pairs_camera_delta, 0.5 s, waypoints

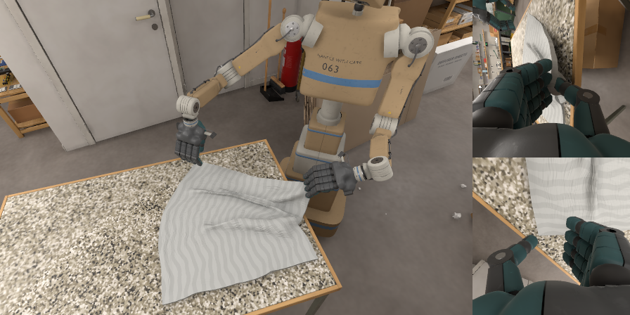R -188 -20 1289, 1 71 71, -42 65 -64, 57, tips 0 -43 180, 43 40 184, 14 40 184, -14 40 184, -43 40 184. L 311 118 1146, -83 29 47, 56 43 71, 0, tips 0 16 181, 43 -8 184, 14 -9 184, -14 -9 184, -43 -8 184. Camera 1049, -3 -67 -74

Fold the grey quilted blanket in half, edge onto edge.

R: position x=-3 y=+10 z=+31 rotation rx=-0.4 ry=-1.3 rz=-1.1 grip=+1 thumb thumb_x=+0 thumb_y=-1 thumb_z=+0 index index_x=+0 index_y=+0 index_z=+1 middle middle_x=+0 middle_y=+0 middle_z=-1 ring ring_x=+0 ring_y=+0 ring_z=+1 little little_x=+0 little_y=+0 little_z=-1 | L: position x=+0 y=+0 z=+0 thumb thumb_x=+0 thumb_y=-13 thumb_z=-5 index index_x=+0 index_y=+5 index_z=-2 middle middle_x=+0 middle_y=+5 middle_z=-2 ring ring_x=+0 ring_y=+5 ring_z=-2 little little_x=+0 little_y=+5 little_z=-2
